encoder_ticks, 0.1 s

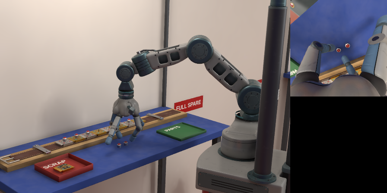R joints 83 -105 42 75 0 63 24, 519 12 38, 0 0 -100, 100 -4 0, 35, tips 0 -27 157, 124 0 138, 0 27 157, -124 0 138. Torso joints 554. Base. Camera -378 1567 703, 45 -85 -27, -88 -47 2
2991,855,2526,2900,2047,2769,2322,35,0,-27,157,124,0,138,0,27,157,-124,0,138,554,0,0,2048

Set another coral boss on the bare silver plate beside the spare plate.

2992,855,2529,2902,2047,2764,2322,33,0,-25,157,124,0,138,0,24,157,-123,0,138,554,0,0,2048
